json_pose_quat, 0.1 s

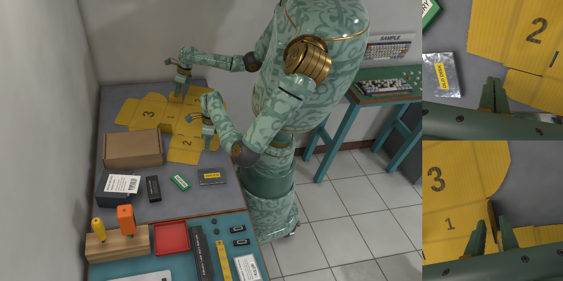R 498 -176 61, 24 11 -96, -1 -99 -11, 23. L 303 139 53, 1 18 -98, -1 -98 -18, 1. Base. Camera 229 1007 990, 5 -69 -72, -99 -13 6
{"right": {"position": [0.498, -0.176, 0.061], "rotation": [0.055, -0.991, 0.013, -0.121], "gripper": 0.023}, "left": {"position": [0.303, 0.139, 0.053], "rotation": [0.090, -0.996, 0.006, -0.002], "gripper": 0.001}, "base": [0.000, 0.000, 0.000]}

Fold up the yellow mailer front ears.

{"right": {"position": [0.484, -0.187, 0.087], "rotation": [0.047, -0.992, 0.012, -0.114], "gripper": 0.021}, "left": {"rotation": [0.089, -0.996, 0.006, -0.002], "gripper": 0.005}}
